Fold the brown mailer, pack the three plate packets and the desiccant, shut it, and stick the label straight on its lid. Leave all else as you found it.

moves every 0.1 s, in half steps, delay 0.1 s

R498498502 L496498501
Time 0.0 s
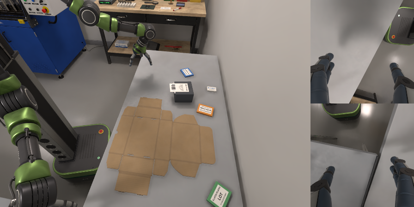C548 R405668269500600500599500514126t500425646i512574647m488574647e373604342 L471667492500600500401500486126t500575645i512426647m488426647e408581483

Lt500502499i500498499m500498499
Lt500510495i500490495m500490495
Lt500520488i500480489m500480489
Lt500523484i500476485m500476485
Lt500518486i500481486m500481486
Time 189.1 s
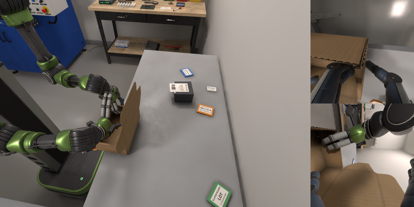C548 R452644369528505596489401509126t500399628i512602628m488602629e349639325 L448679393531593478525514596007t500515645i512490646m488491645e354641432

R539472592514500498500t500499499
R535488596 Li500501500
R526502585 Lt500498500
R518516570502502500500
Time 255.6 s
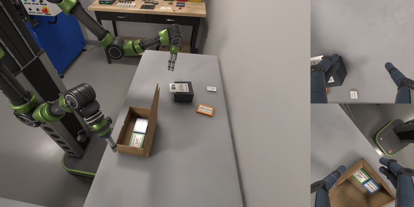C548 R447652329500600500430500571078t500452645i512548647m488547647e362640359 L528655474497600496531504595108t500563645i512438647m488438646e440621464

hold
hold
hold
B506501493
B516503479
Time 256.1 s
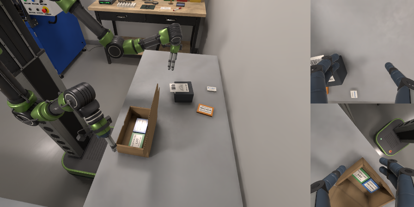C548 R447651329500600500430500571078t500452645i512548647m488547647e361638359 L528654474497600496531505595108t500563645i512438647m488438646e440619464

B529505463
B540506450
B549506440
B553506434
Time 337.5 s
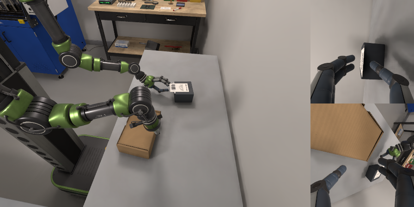C548 R494649356505579561464444575074t500454645i512545647m488545646e399606329 L516669432594505465495600501035t500527645i512475647m488475646e384617437

L532500500
hold
hold
L502498498
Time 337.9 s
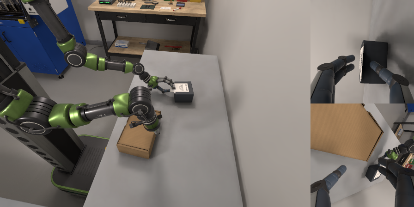C548 R494649356505579561464444575074t500454645i512545647m488545646e399606329 L522670432594505465495600502035t500527645i512475647m488475646e391616438

hold
hold
hold
L498498500t500496500i500505500m500505500
hold
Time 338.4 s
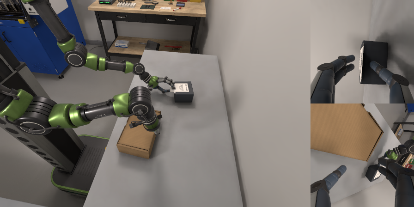C548 R494649356505579561464444575074t500454645i512545647m488545646e399606329 L522670432594505465495600502035t500527645i512475647m488475646e392616438

Lt500496500i500505500
Lt500496500i500505500m500505500
Lt500496500i500505500m500505500
Lt500496500i500505500m500505500
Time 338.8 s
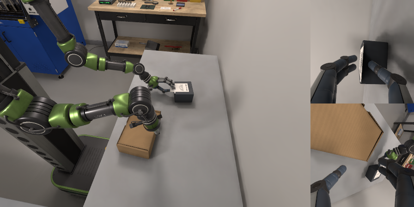C548 R494649356505579561464444575074t500454645i512545647m488545646e399606329 L522670432594505465495600502024t500522645i512480647m488480646e392616438

Lt500496500i500505500m500505500
Lt500496500i500505500m500505500
Lt500496500i500505500m500505500
Lt500496500i500505500m500505500
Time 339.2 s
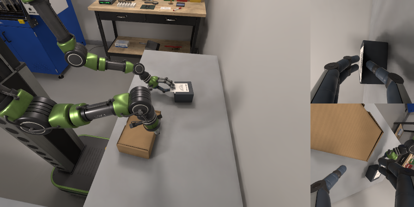C548 R494649356505579561464444575074t500454645i512545647m488545646e399606329 L522670432594505465495600502013t500517645i512486647m488486647e392616438

Lt500496500i500505500m500505500
Lt500496500i500505500m500505500
Lt500496500i500505500m500505500
Lt500496501i500500499m500500499
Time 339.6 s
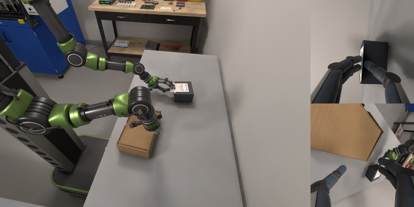C548 R494649356505579561464444575074t500454645i512545647m488545646e399606329 L522670432594505465495600502003t500512645i512492647m488491647e392616438

Lt500496500i500500499m500499499
Lt500495500
Lt500498498i500505499m500505499
Lt500494496i500509497m500509497
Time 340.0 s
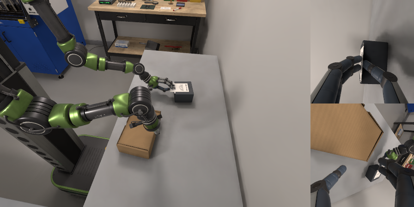C548 R494649356505579561464444575074t500454645i512545647m488545646e399606329 L522670432594505465495600502000t500507646i512491647m488491646e392616438

Lt500491494i500512495m500512496
Lt500490495
Li500510496m500509496
L496494501
L496488501m500509496
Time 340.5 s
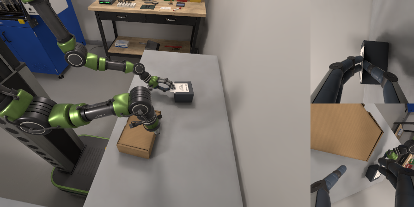C548 R494649356505579561464444575074t500454645i512545647m488545646e399606329 L522670432594505465495600502000t500507644i512494646m488493646e392616438

L496472501
L494458499
L490438499
L486424500
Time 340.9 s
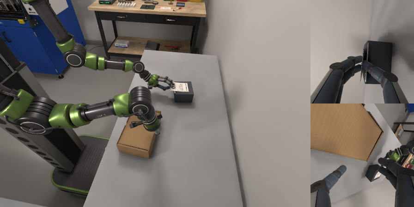C548 R494649356505579561464444575074t500454645i512545647m488545646e399606329 L522666432594506465495600502000t500507644i512494646m488494646e390616437

L482414500
L482412500
L482426498
L486444498
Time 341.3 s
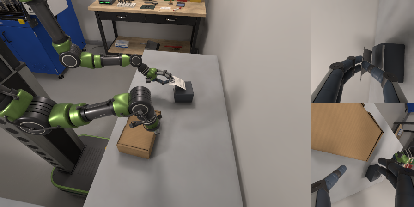C548 R494649356505579561464444575074t500454645i512545647m488545646e399606329 L519653432594506466494600502000t500507644i512494646m488494646e385617437

L490466499
hold
hold
hold
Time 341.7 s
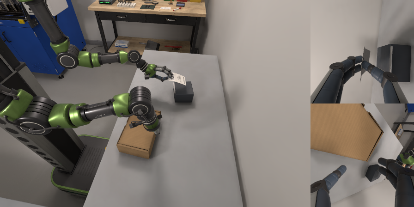C548 R494649356505579561464444575074t500454645i512545647m488545646e399606329 L518648432594506465495600502000t500507644i512494646m488494646e382617436

hold
R498494498 L498494498
R498480498e502480500 L498480498e502482500
R498462498e502462500 L498462498e502464500
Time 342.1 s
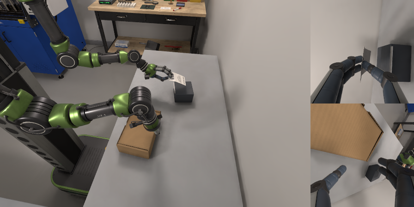C548 R494649356505579561464444575074t500454645i512545647m488545646e399606329 L518647432594505465495600502000t500507644i512494646m488494646e382617436

R498448500e502446500 L498448498e504448499
R498448500e502444500 L498448500t500491496i500510495m500509496e504446501
R496460501e502456500 L498458500e504456501
hold
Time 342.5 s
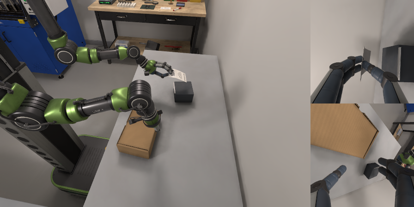C548 R494641356505579561464444575074t500454645i512545647m488545646e399600329 L518640432594505465495600502000t500507644i512494646m488494646e382611436

hold
R498496498
L498496498
hold
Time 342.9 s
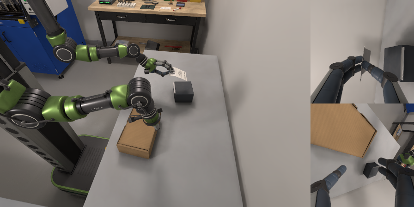C548 R494640356505579561464444575074t500454645i512545647m488545646e399597329 L518638432594506465495600502000t500507644i512494646m488494646e382607436

hold
hold
B501500491
B504501475
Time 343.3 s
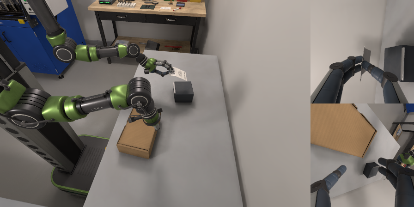C548 R494639356505579561464444575074t500454645i512545647m488545646e399597329 L518638432594505465495600502000t500507644i512494646m488494646e382607436

B507502458
B509502449
B509501451
B507501464
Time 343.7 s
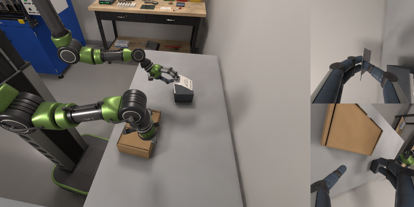C548 R493639338512579560473444578074t500454645i512545647m488545646e396597324 L526638411589505454495600502000t500507644i512494646m488494646e390607432

R496496501
hold
Lt500492497
hold
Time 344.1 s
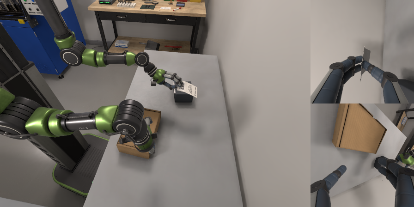C548 R492639331515579560476444579074t500454645i512545647m488545646e394597321 L528638403587506451495600503000t500507644i512494646m488494646e394608429

hold
hold
hold
hold
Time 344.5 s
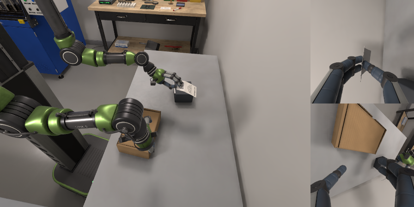C548 R492639332515579560476444580074t500454645i512545647m488545646e394597321 L528638403587506451495600503000t500507644i512494646m488494646e394607429

hold
hold
hold
hold
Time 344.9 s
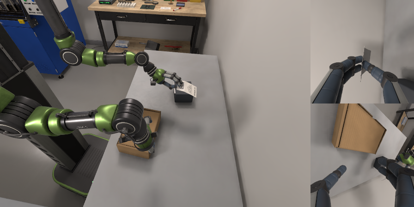C548 R492639332515579560476444580074t500454645i512545647m488545646e394597321 L528638403587505451495600502000t500507644i512494646m488494646e394607429

hold
R498502500502504502500 L490502487500500502500
R496504503505508505500 L480504470
R495508505508516513500 L460510445499502506500
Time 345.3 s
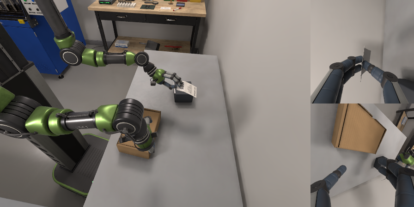C548 R492640332515579560477444579074t500454645i512545647m488545646e394597321 L528638402587506451495600503000t500507644i512494646m488494646e394607429

R495510507511524519500 L443516421497504508500
R495514507511530523500 L427518405497506510500
R495518507513534524500 L415520396498506512500
R495520507512534527500 L407518397498506512500
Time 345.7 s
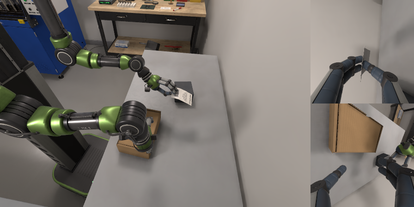C548 R491641333515577562493438578074t500454645i512545647m488545646e396596321 L519641390586509449490599502000t500507644i512494646m488494646e389608429

R495518507512536527500 L400518400498504512500
R495518505510536527500 L392516406497504510500
R492518503508536529500 L387512412499506508500
R490518501508536529500 L382508419499506508500m500510495
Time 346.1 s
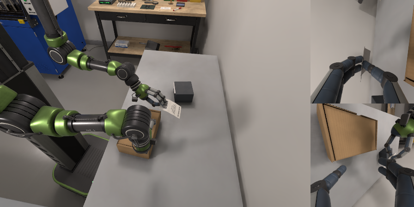C548 R491645334516575564518434573074t500454645i512545647m488545646e398594320 L504644374584515447483599501000t500507644i512494646m488494646e380607431

R490516501506534529500 L379506425497506508500
R490516501506534527500 L374502434497506506500
R490516499504532528500 L373498442497506506500
R490512499503526522500 L383498453497506506500
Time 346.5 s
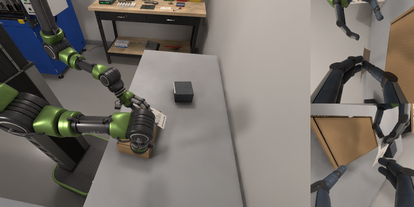C548 R490648334517575564541436565074t500454645i512545647m488545646e401592320 L485645363582518445479598500000t500507645i512494646m488494646e372606438

R492508499500520518500 L400504461497506508500
L438518472499506510500
L473530479502504512500
L500538486502502512500
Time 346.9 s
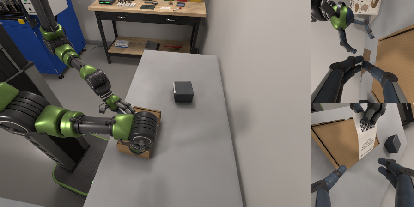C548 R489649334516577562554440559074t500454645i512545647m488545646e403591319 L470647357579521443475597500000t500507645i512494646m488494646e368604447

L511540490501502510500
L507534495503500510500
L498528500504500512500
L488522504504500516500
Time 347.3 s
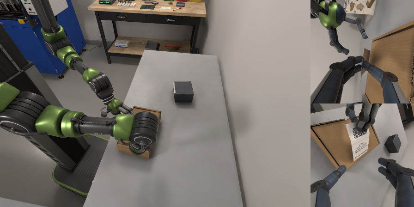C548 R489649334516577562554441559074t500454645i512545647m488545646e404591319 L471653355578526443469595501000t500507645i512494646m488494646e370605444

L484520504504500516500
L484518504504500514500
L484518502504500512500
L488516502503500510500
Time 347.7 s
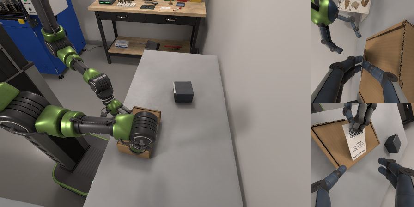C548 R489649334516577562554441559074t500454645i512545647m488545646e403591319 L469657356575534444461592503000t500507645i512494646m488494646e371605444

L490512501
hold
hold
hold
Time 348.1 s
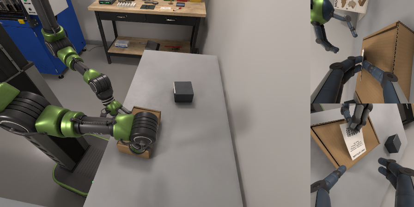C548 R489649334516577562554441559074t500454645i512545647m488545646e404591319 L468659356574537444458591505000t500507645i512494646m488494646e371605443

hold
R500502514
R504508530
R509514551
R511518569
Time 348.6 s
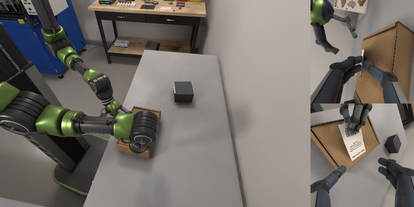C548 R489650336516577562554440559074t500454645i512545647m488545646e404590320 L468659356574537444458591505000t500507645i512494646m488494646e371605443

R513520579
R515522583
R512524575
R511528563
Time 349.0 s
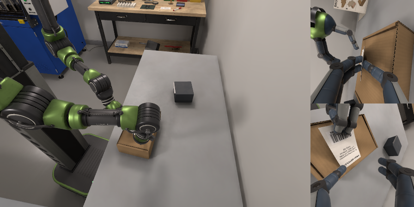C548 R492653347516577562554441559074t500454645i512545647m488545646e406589324 L468659356574537444458591505000t500507645i512494646m488494646e371605443

R508528545
R504530528
R502524514
R499518506
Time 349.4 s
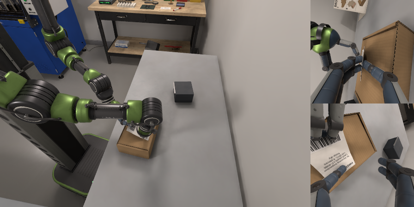C548 R493658355516577562554441559074t500454645i512545647m488545646e409586328 L468659356574537444458591505000t500507645i512494646m488494646e371605443

R496514503t500498500
Rt500496500
Rt500494501
Rt500492501
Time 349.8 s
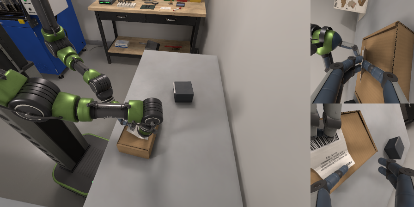C548 R494659356516577562554441560069t500459645i512545647m488545646e411585328 L468659356574537444458591505000t500507645i512495646m488494646e371605443

Rt500491501
Rt500490501
R496508501t500489501 Lt500496499i500505498m500505498
Rt500489500 Lt500499500i500501500m500501500
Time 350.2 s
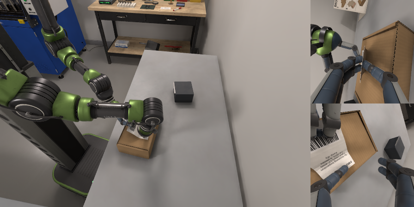C548 R494659356516577561555441560070t500458645i512545647m488545646e411585328 L468659356574537444458591505000t500507645i512495646m488495646e371605443

Rt500488500 Lt500501500i500498500m500498500
Rt500487500 Lt500502499i500497500m500497500
Lt500504500i500496500m500496500
Rt500486500 Lt500508499i500491500m500491500
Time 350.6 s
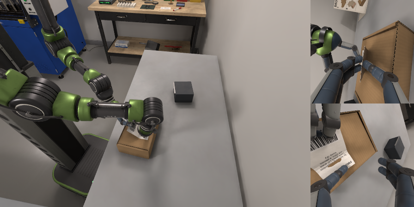C548 R494659356516577561555441560071t500457646i512545647m488545646e411585328 L468659356574537444458591505000t500510645i512493646m488493646e371605443

Lt500514500i500488500m500488501
Rt500485499 Lt500514500i500490500
Lt500511500m500493500
Rt500485499 Lt500507500i500497500m500497500
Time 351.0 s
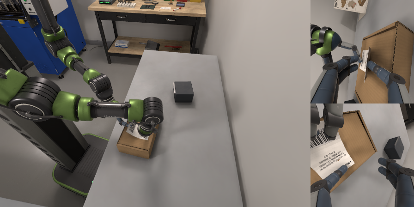C548 R494659356516577561554441560072t500456646i512545647m488545646e411585328 L468659356574537444458591505023t500522645i512482646m488482647e371605443

Rt500484499 Lt500503500
Lt500501500
Lt500499500
Rt500483498 Lt500498500
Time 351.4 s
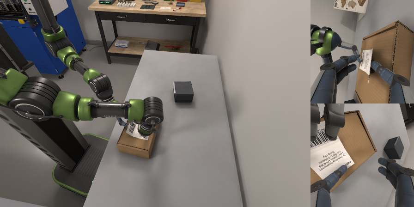C548 R494659356516577561554441560072t500455646i512545647m488545646e411585328 L468659356574537444458591505032t500528645i512479646m488480647e371605443

Lt500497500
Lt500496501
Rt500483499
Lt500497501
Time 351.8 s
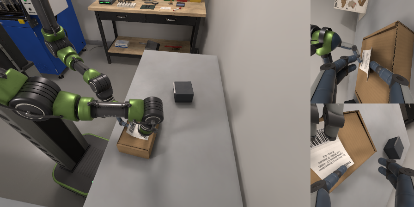C548 R494659357516577562554441560073t500455645i512545647m488545646e411585328 L468659356574537444458591505029t500525645i512479646m488480647e371605443

Rt500483499
Rt500482499 L499500496
Lt500499500
hold
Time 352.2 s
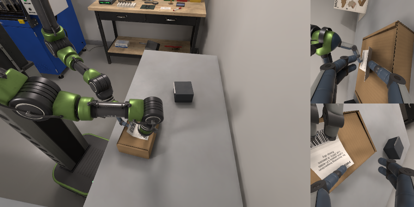C548 R494658357516577562554441560073t500454645i512545647m488545646e411585328 L468659356574537444458591505026t500522646i512479646m488480647e371605443

hold
Rt500482498 L496500499t500500499
L492500499t500501499
L484500502
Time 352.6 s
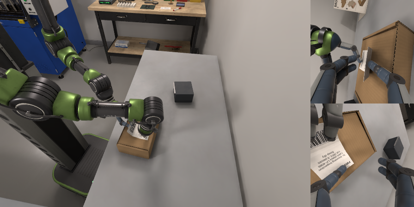C548 R494658357516577562554441560074t500454646i512545647m488545646e411585328 L468659356574537444458591505025t500521646i512479646m488480647e372605443

L478498505
L473498506
L467498507
L463500509
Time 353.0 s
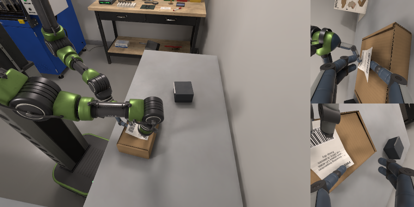C548 R494658357516577562555441560074t500454645i512545647m488545646e411585328 L466659356574536444459591504028t500525646i512479646m488480647e370605445

L465498509t500499500
L463498509
L457494510500500498500
L441484512497500494500
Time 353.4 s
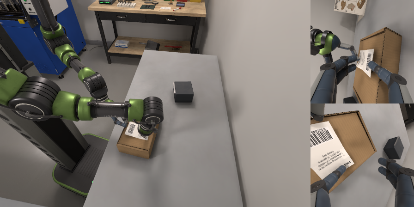C548 R494658356516577561554441560075t500453645i512545647m488545646e411585328 L460659358574537444458591505026t500523645i512479646m488480647e368604449

L426476518497500490500
L412470522496500488500
Rt500484499 L410468522496502486500
L424472518496502488500
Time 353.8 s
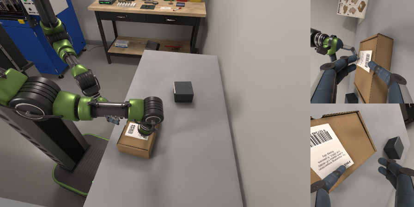C548 R494658356516577561555441560075t500453645i512545647m488545646e411585328 L450655360576533444462592503026t500522645i512479646m488480647e365600459

L443478514497502490500
L467486507
Rt500485499
L494498499
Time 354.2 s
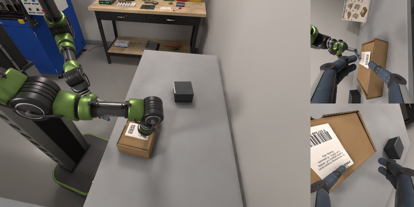C548 R494658357516577561554441560075t500452646i512545647m488545646e411585328 L440651363577528443467594502026t500522645i512479646m488480647e368596470

hold
Rt500485499
hold
R496516497t500485499
R499514496
R501514496
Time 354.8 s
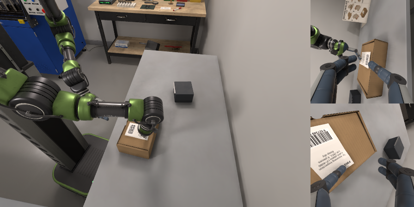C548 R494658356516577561555441560075t500453646i512545647m488545646e411585328 L439651363577528443467595502026t500522645i512479646m488480647e369596471

R505514495
R497514496t500486499
R480516501
R464516505
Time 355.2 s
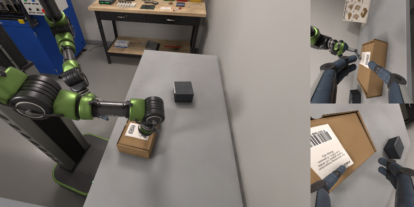C548 R495658356515577561555442560076t500452646i512545647m488545646e413583328 L439651363577528443467595502026t500522645i512479646m488480647e369596471

R449516509t500487499
R437516513
R431516515
R430516518
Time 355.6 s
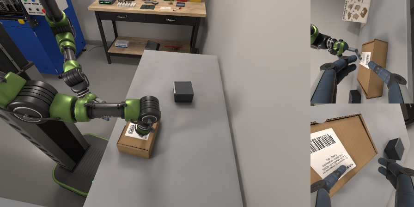C548 R490658357516578561554441560074t500453646i512545647m488545646e406589329 L440651363577528443467594502026t500522645i512479646m488480647e369596471

R434516517t500486498
R434516517
R435516515
R435512515
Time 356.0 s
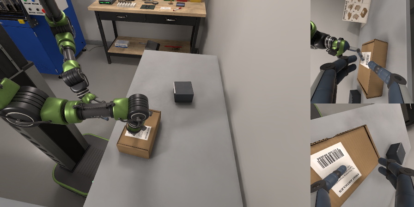C548 R481659359517578561554441560074t500454645i512545647m488545646e396595329 L439651363577528443467594502026t500522645i512479646m488480647e369596471

R439506510t500486499
R446490503
R460470487504500499500
R475450461505502495500t500490500
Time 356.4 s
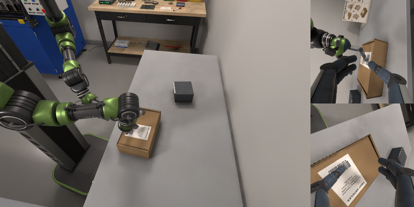C548 R473659361516577561554441560078t500450645i512545647m488545646e388600329 L439651363577528443467594502026t500522645i512479646m488480647e369596471

R488440427507504489500t500500501
R492438398508504485500t500510501
R496442377508506483500t500512501
R498448379508506483500t500509500
